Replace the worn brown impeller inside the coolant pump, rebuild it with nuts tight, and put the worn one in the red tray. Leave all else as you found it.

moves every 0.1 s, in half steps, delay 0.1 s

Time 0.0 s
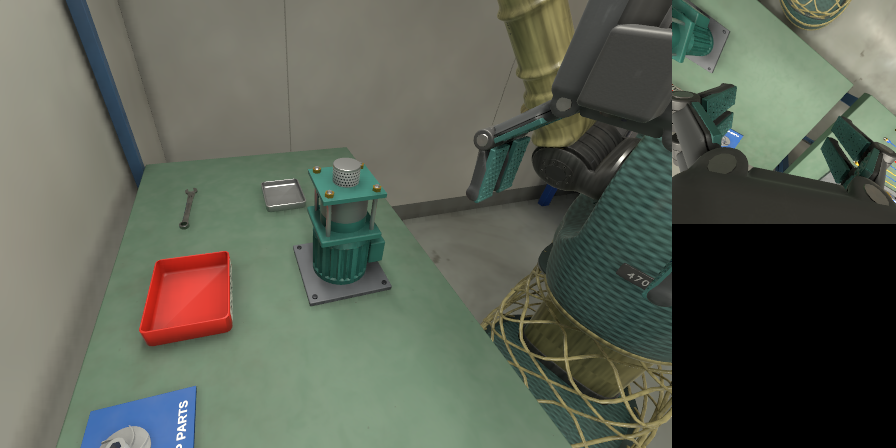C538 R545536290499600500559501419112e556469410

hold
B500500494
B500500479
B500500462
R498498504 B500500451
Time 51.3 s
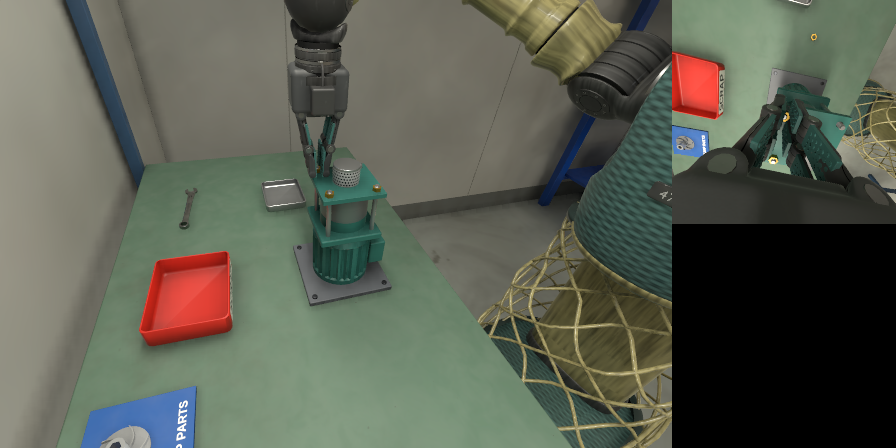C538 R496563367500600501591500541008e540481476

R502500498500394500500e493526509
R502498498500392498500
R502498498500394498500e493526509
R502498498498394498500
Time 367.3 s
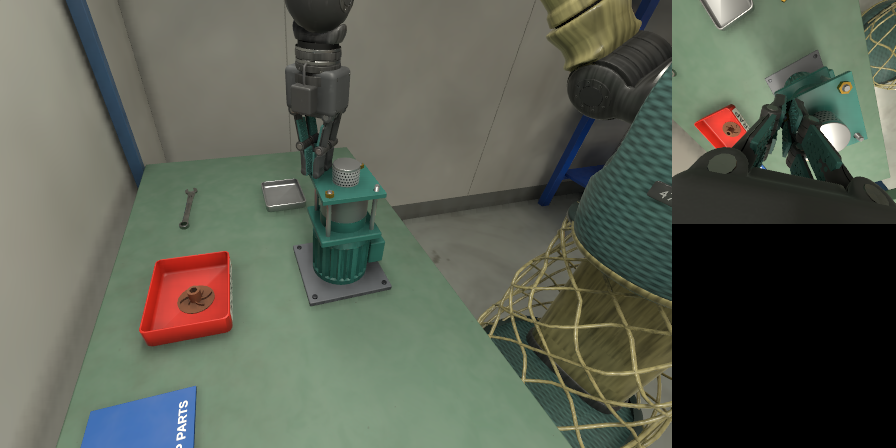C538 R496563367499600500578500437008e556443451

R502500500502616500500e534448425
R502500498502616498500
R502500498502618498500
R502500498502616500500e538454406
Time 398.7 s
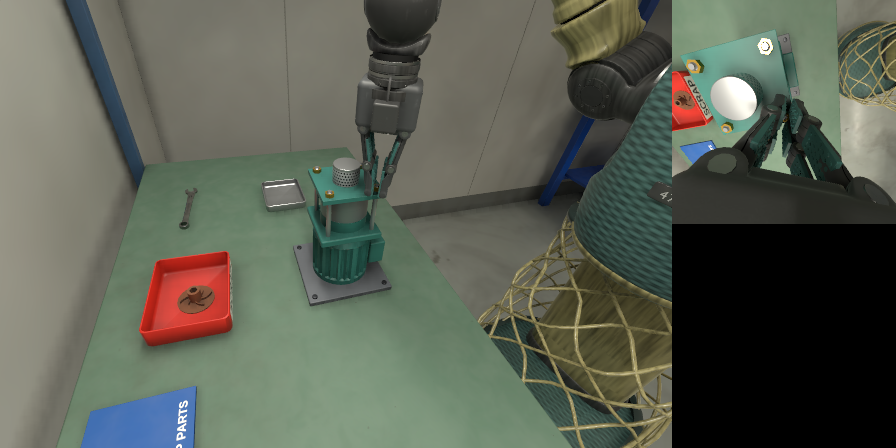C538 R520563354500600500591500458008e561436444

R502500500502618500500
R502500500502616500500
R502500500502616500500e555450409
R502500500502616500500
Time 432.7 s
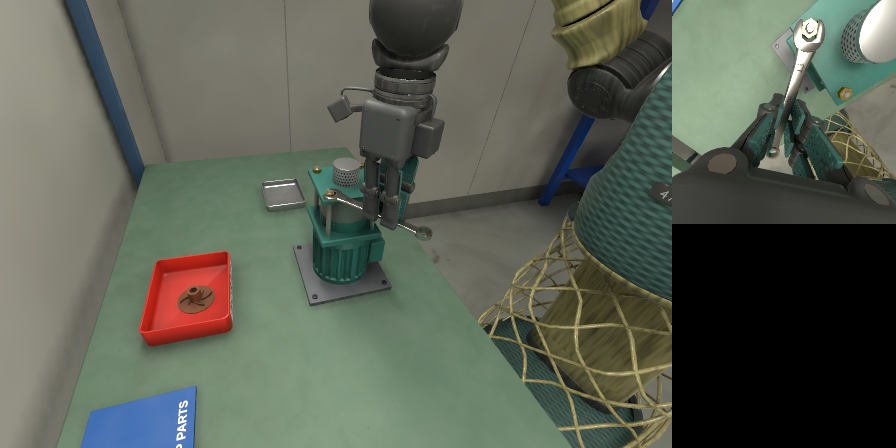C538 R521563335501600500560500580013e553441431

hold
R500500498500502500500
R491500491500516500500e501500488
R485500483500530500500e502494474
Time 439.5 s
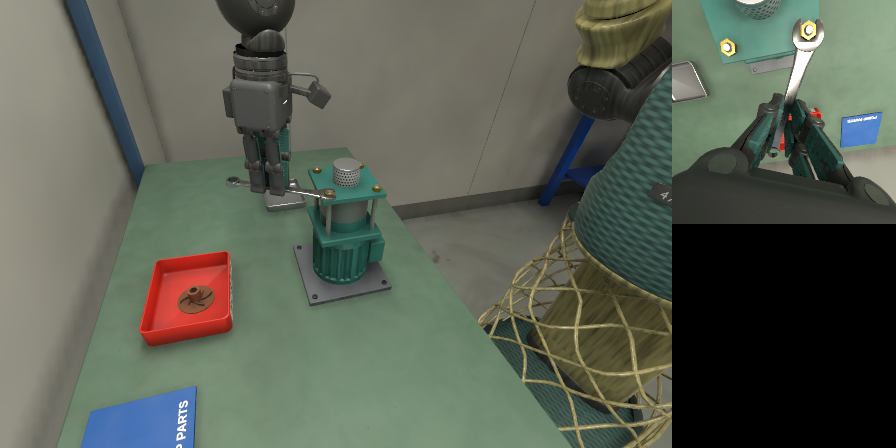C538 R479563352499600500485500401013e566432391

R488500497502498500500
R480498500
R476492498
R482472500
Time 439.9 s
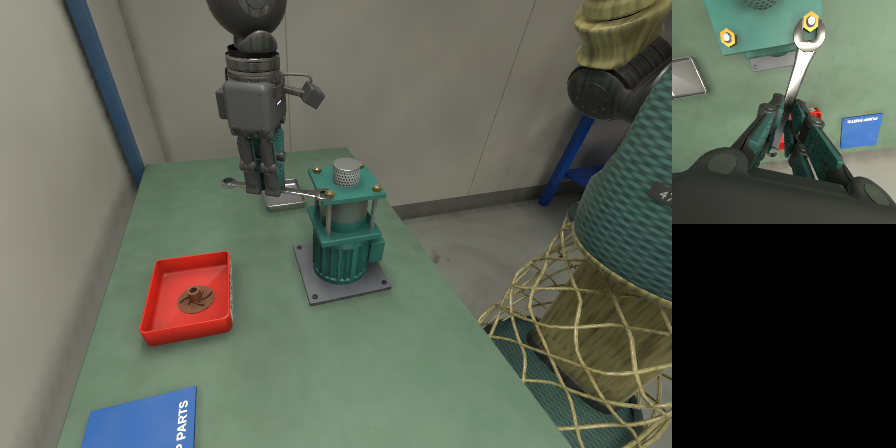C538 R476563351499600501486501401013e563433390

R494450499500494502500
R504440498500474502500
R509448493500450500500
R513466485500426498500
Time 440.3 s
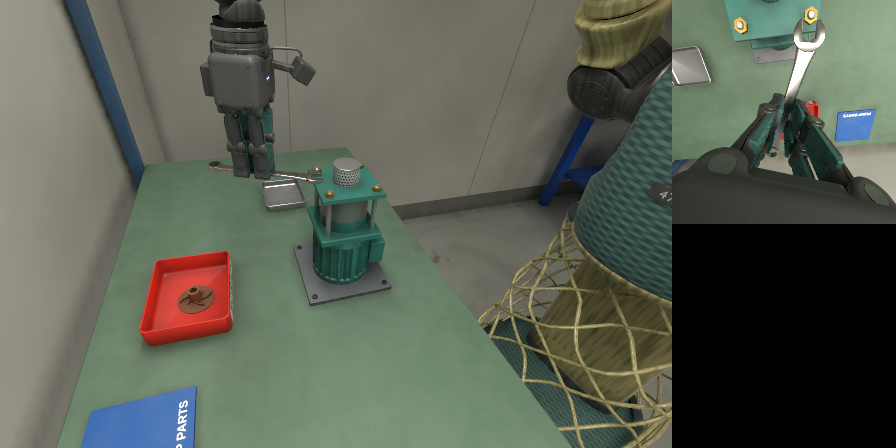C538 R475553350498600501499501400013e566430396

R518486476500410498500
R520506476500402500500e470516567
R516522481498408500500e461524561
R509542489498442500500e463526533
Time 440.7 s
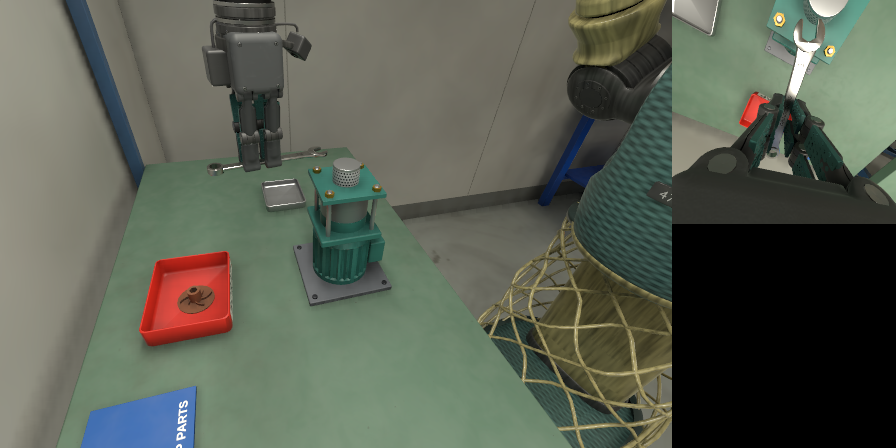C538 R478552346498600501562502421013e561433408

R502554496500478500500
R502548498500496500500
R502532498
R502514502
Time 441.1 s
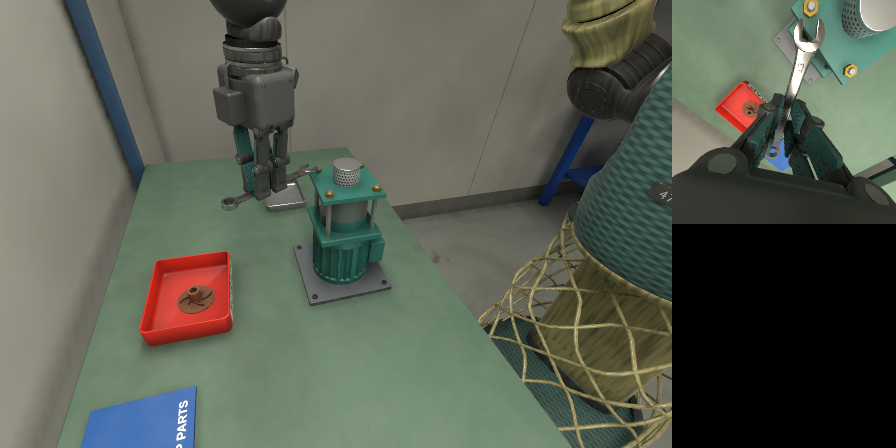C538 R479562345499600500575501433013e556437408

hold
hold
hold
R504502506
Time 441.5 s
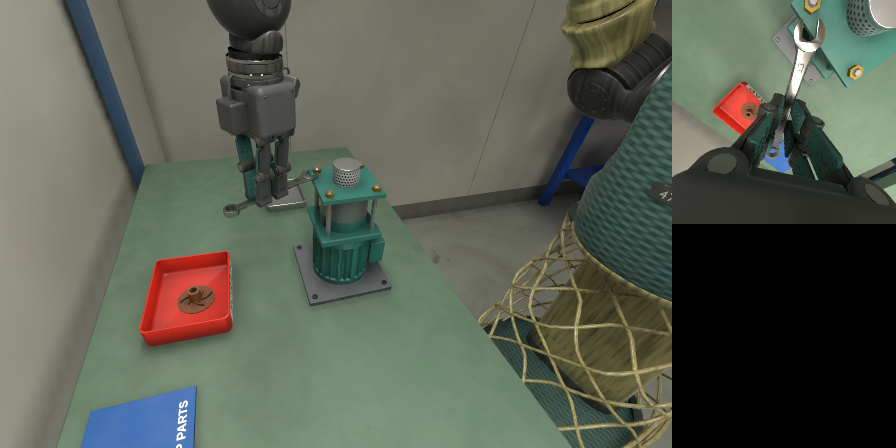C538 R479563345499600500574501433013e556437408

R509504513500498500500
R513502513500496500500
R511500509500494500500
R505500514500502498500
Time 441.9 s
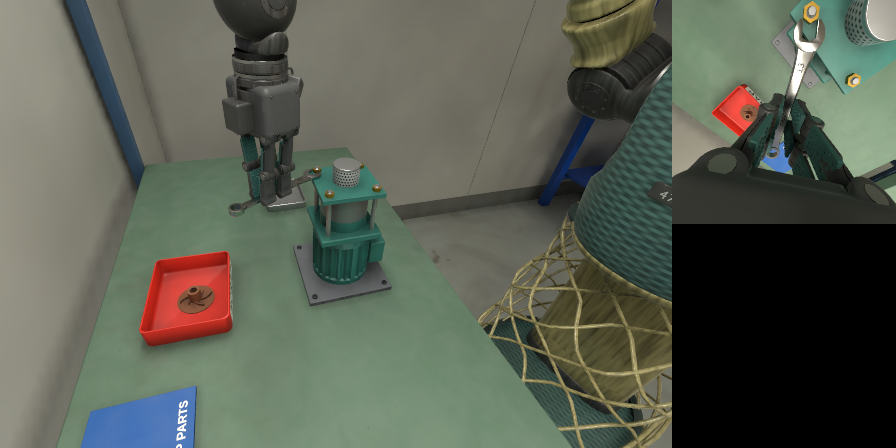C538 R480563347498600499576501435013e557436410

R497500516500512500500
R501500510500508500500
R506500501500496500500
hold
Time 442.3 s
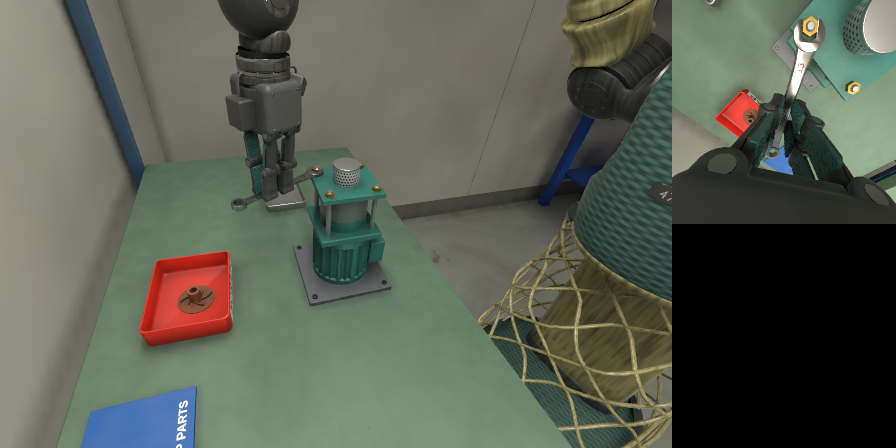C538 R481563350499600500574501432013e557435411

hold
hold
R493498509500516500500
R483498517500532500500
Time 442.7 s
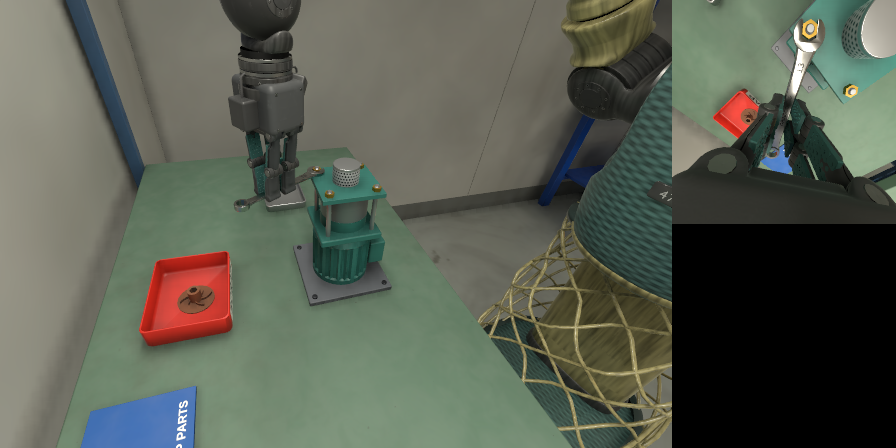C538 R481563350499600500574500433013e557435411

R482500522500540500500
R482500524502540502500
R484500525502540502500
R486500527502540502500
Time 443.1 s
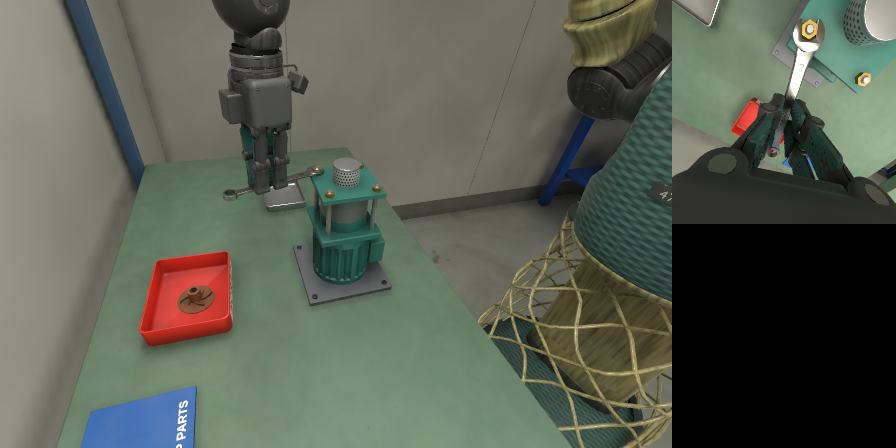C538 R477563355499600500552500415013e559435408

R486500529502542502500
R489500531502542502500
R493500531502542502500
R495500533502542500500
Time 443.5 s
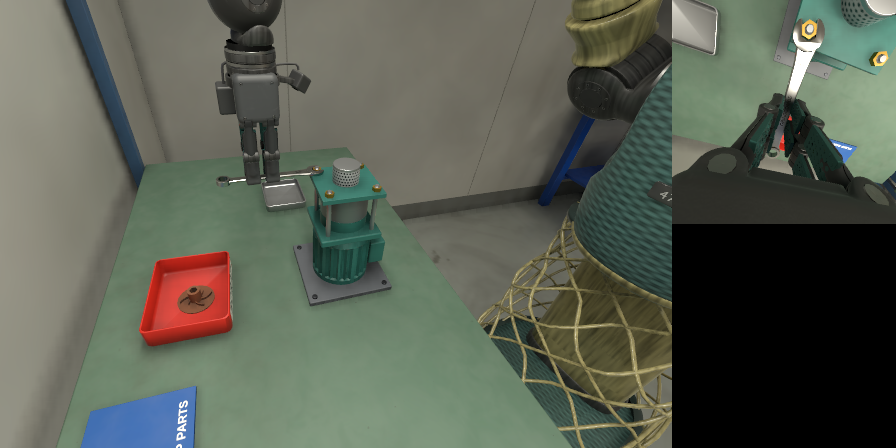C538 R474563361499600500525500403013e560433405

R497500532502542500500
R499500534502542500500e511492489
R501500534502542500500
R505500534502544500500
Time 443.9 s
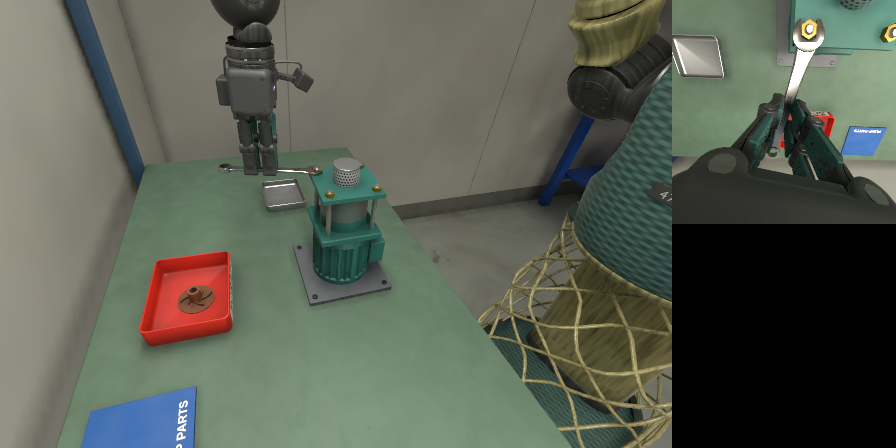C538 R473563367499600500497500400013e562432404

R507500534502544500500
R509500533502544500500
R513500533502544500500
R515500533504544500500
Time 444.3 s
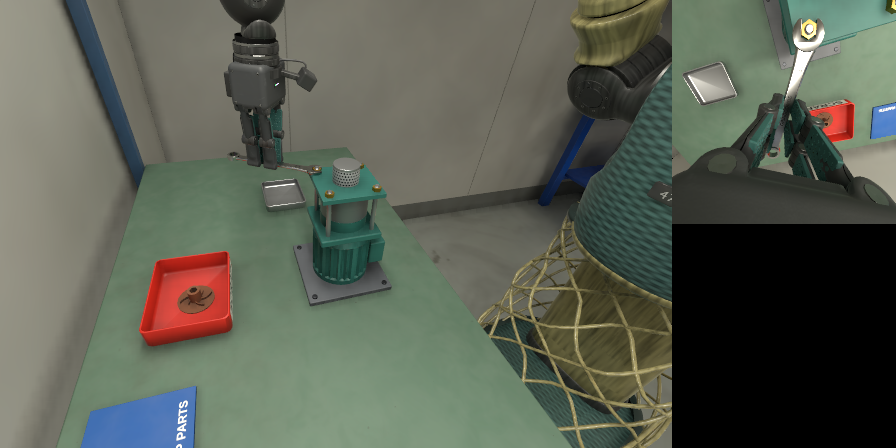C538 R474563374498600500468499405013e565430401

R517500533504544500500
R519498533504546500500
R523498530502546500500
R524498528502546498500
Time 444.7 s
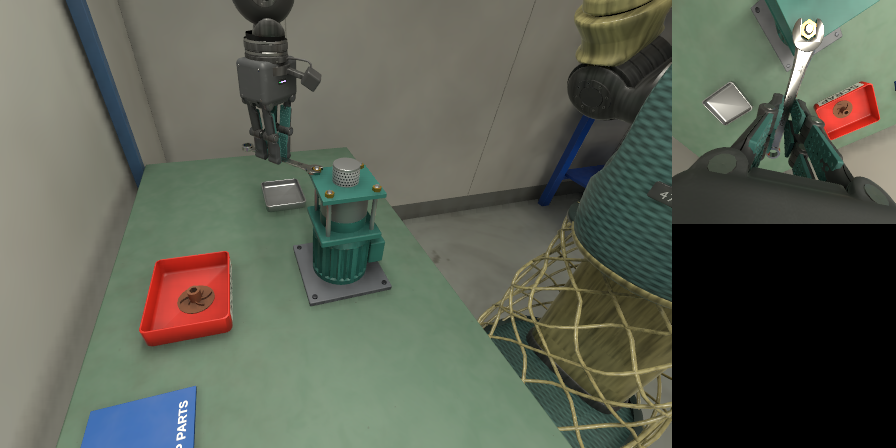C538 R477563380498600501442499418013e569428397

R526498528504544498500
R528498526504546498500
R532498523502546498500
R534498521502546498500
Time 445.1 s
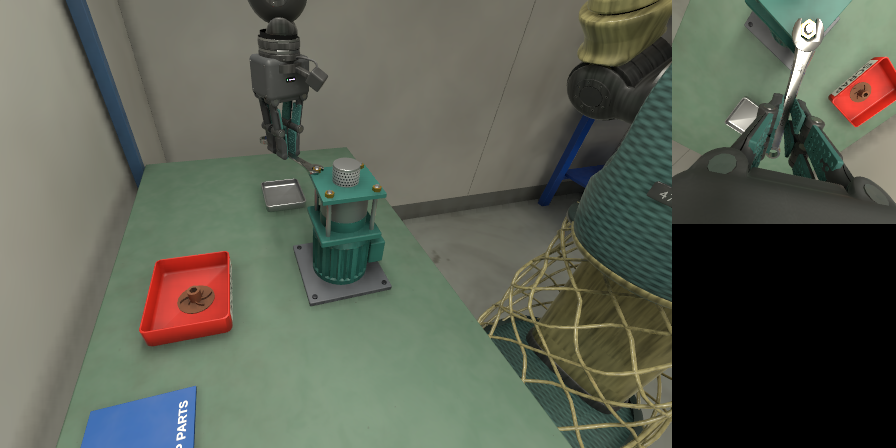C538 R481563385498600501422499438013e573426392

R536498519502548498500
R538498517502546498500
R539498515502548496500
R539498513502548496500
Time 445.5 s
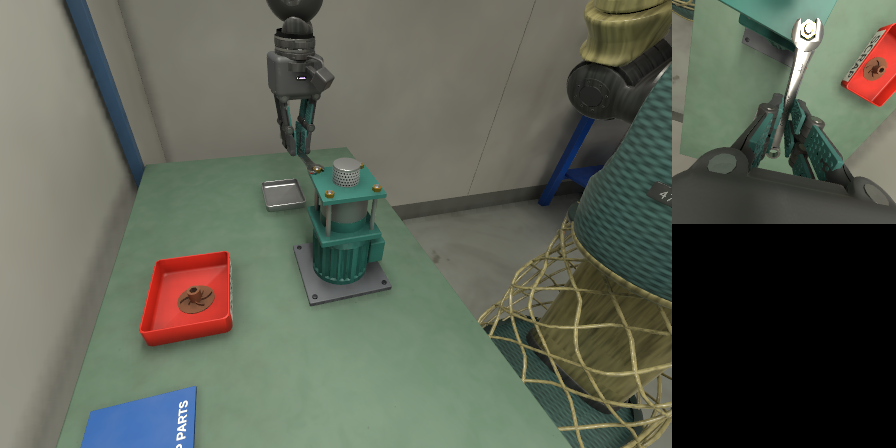C538 R487563389497600501407498463013e578425386

R541498509502548496500e523498462
R543498506502548496500
R543498504502548496500
R544498502502548496500
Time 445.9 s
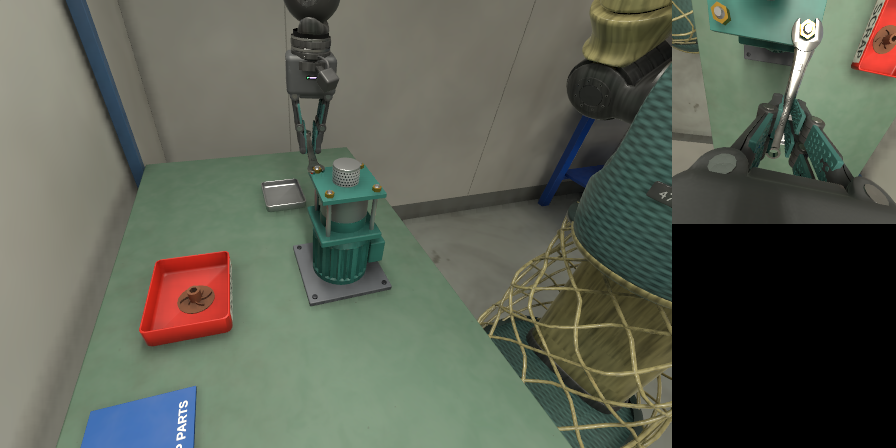C538 R493563390498600502400498491013e583424380

R544498498502548496500
R542498496502546496500
R532498495500534496500
hold
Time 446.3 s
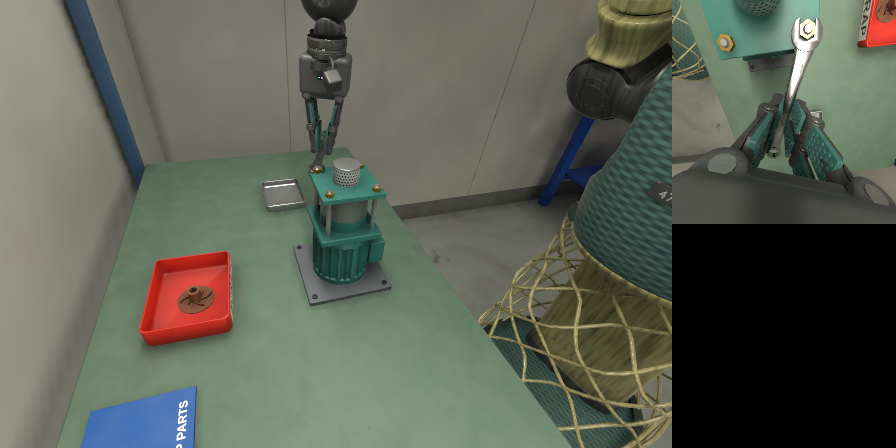C538 R499563390498600502402497518014e588424373

hold
hold
R522500496500520496500
R528500494500530496500
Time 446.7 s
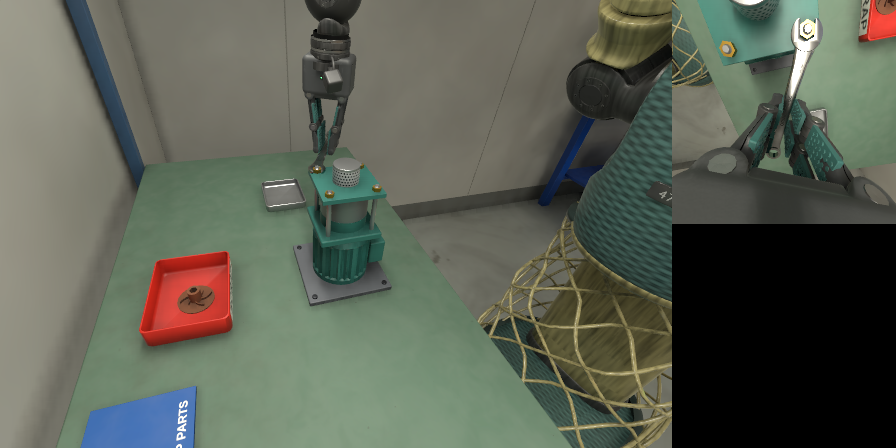C538 R499563390498600502402498520014e588424372

R526500494500526496500
hold
hold
R522498494500520496500
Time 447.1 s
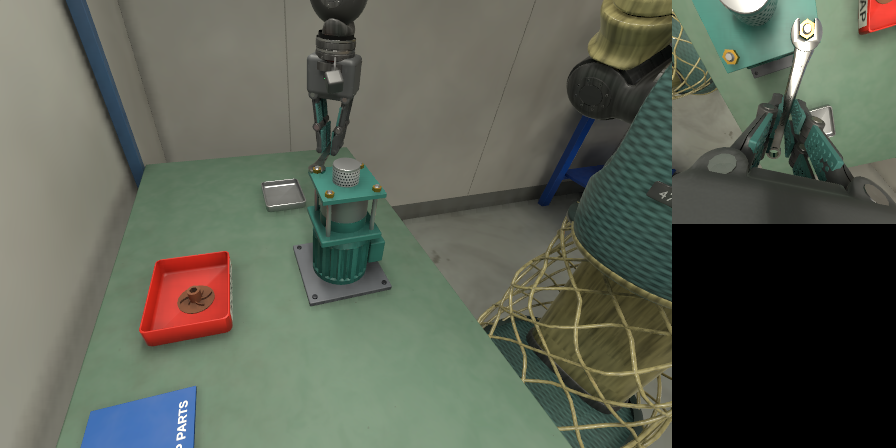C538 R501563390498600502404498528014e590424370

R527498492500530496500
R525500492
R517500493500516496500
R516500495
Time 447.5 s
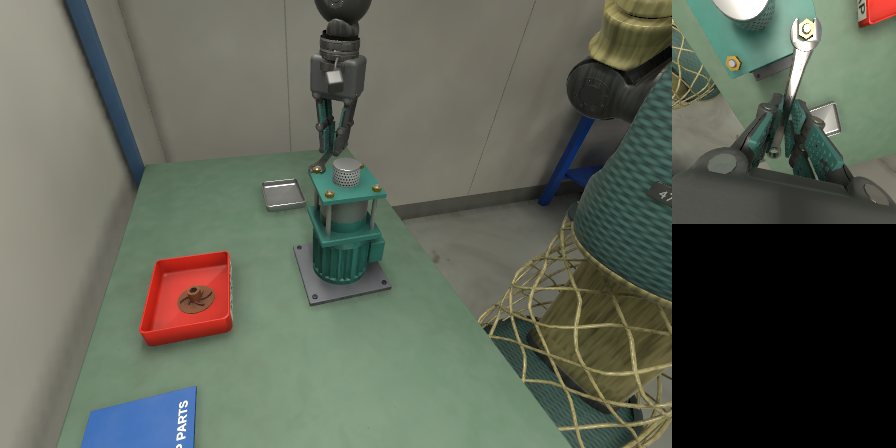C538 R503563389498600503407497536014e591424367

hold
R516500495500514496500
R521500492500522496500
R527500490500528496500
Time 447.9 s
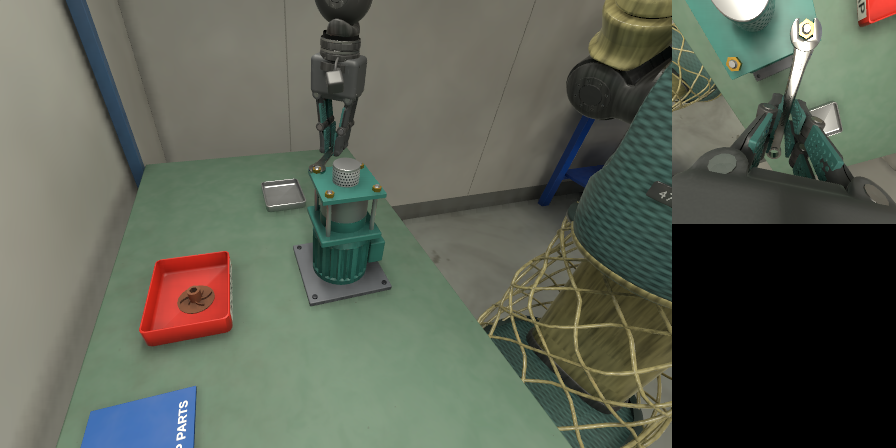C538 R503563389498600503407497538014e592425366

R525500490500524496500
hold
hold
hold
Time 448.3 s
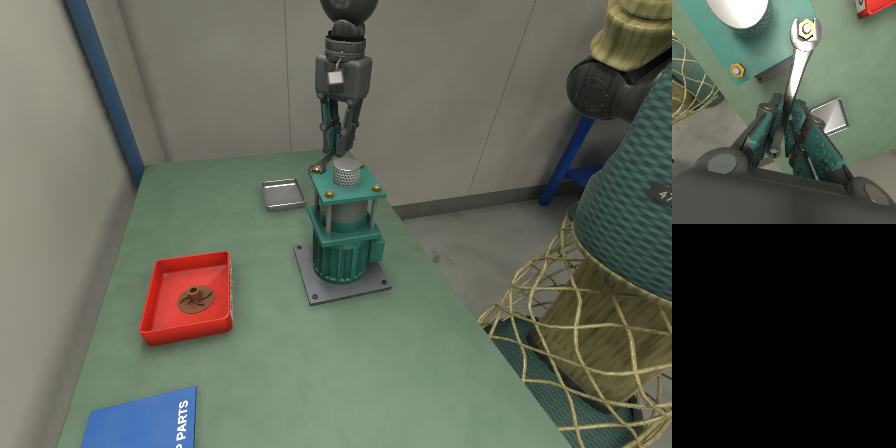C538 R505563389498600503411497545014e593425364

R521500490498522496500
R527500486498530496500e511502489
R525500488498526496500e508500495
Re502500498
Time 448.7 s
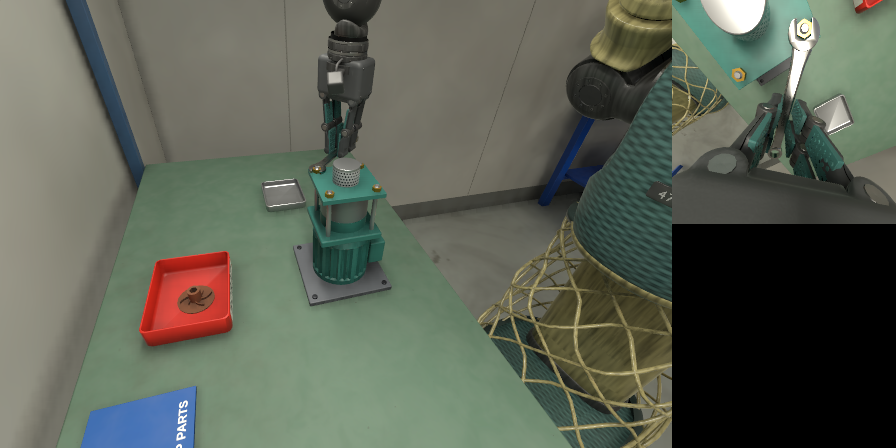C538 R506563388497600503415496552016e595425363

R521500490
hold
Re500502498
Re496492522
Re492482549
